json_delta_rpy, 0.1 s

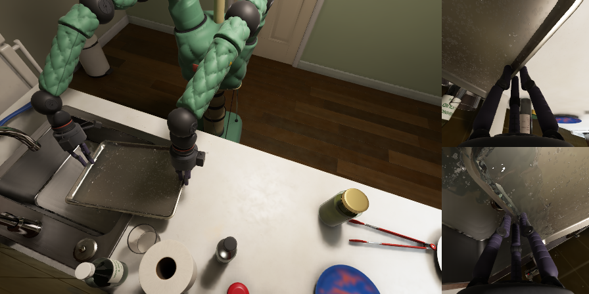R 765 -316 913, 29 26 -92, -6 96 26, 17. L 771 68 974, 22 1 -98, -86 48 -19, 17. Camera 1043 215 1667, -52 -7 -85, -22 97 5

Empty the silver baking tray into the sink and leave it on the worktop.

{"right": {"position": {"x": 0.1, "y": -0.7, "z": -3.7}, "rotation": {"roll": 1.6, "pitch": -1.3, "yaw": -0.1}, "grip": 0.00}, "left": {"position": {"x": 0.7, "y": -3.7, "z": 6.8}, "rotation": {"roll": 1.5, "pitch": -1.6, "yaw": -0.2}, "grip": 0.00}}
